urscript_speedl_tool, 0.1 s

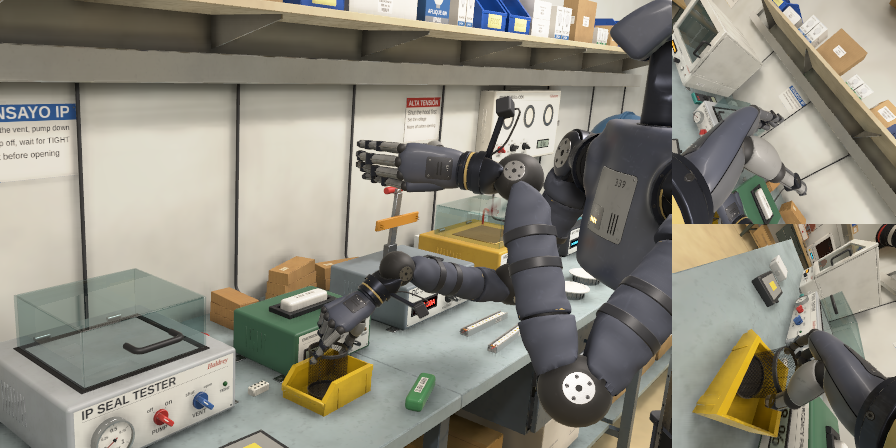R 14 579 1272, -38 91 15, -64 -14 -76, 52, tips 15 1 125, 15 92 126, 6 45 63, -10 42 56, -22 42 51. L 104 138 1130, -40 -1 92, 92 1 40, 96, tips 15 12 123, 21 -106 124, 4 -106 125, -13 -107 122, -28 -104 102. Camera 1568, 1 23 97, 100 -5 0

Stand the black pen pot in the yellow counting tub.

speedl(in_tool([0.000, 0.000, 0.000, 0.00, 0.00, 0.00]), a=5) # right
rq_move(155) # right
set_thumb([0.004, -0.068, -0.002]) # right
set_index([-0.002, 0.058, -0.004]) # right
set_middle([0.000, 0.000, 0.000]) # right
set_ring([0.000, 0.000, 0.000]) # right
set_little([0.000, 0.000, 0.000]) # right
speedl(in_tool([0.000, 0.000, 0.000, 0.00, 0.00, 0.00]), a=5) # left
rq_move(0) # left
set_thumb([0.000, 0.000, 0.000]) # left
set_index([0.000, 0.000, 0.000]) # left
set_middle([0.000, 0.000, 0.000]) # left
set_ring([0.000, 0.000, 0.000]) # left
set_little([0.000, 0.000, 0.000]) # left
